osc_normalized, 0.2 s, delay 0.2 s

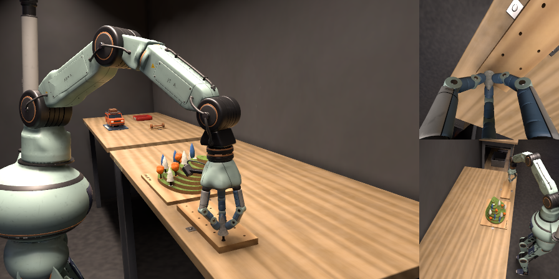R 331 -548 49, 0 0 -100, 99 11 0, 14, tips 0 -15 145, 12 7 145, -13 7 145. Base. Camera 0 -1280 397, 38 91 -19, 92 -39 -4

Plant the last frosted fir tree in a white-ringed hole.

[0.000, 0.000, 0.028, 0.000, 0.000, 0.000, 0.99, 0.000, 0.000, 0.000, 0.000, 0.000, 0.000, 0.000, 0.000, 0.000, 0.000, 0.000, 0.000]
